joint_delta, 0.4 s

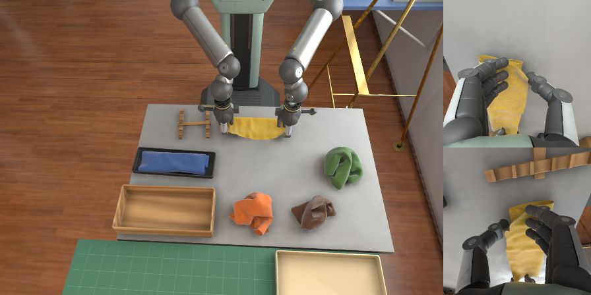R joints 104 -3 -131 51 -65 41 -33, 657 -52 815, -7 3 -100, -100 0 7, 27, tips 0 -23 145, 23 22 147, 0 22 147, -23 21 147. L joints 103 14 -122 56 -74 29 -49, 665 185 814, -5 -2 -100, 100 0 -5, 28, tips 0 24 145, 23 -22 146, 0 -22 147, -23 -22 146. Torso joints 608. Base. Camera 1435 9 1870, -54 -6 -84, -5 100 -4

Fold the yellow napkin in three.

R497494496488509487502507t500497500i500503500m500503500r500503500 L501501503503510483508508t500504500i500497500m500496500r500497500 B500500500
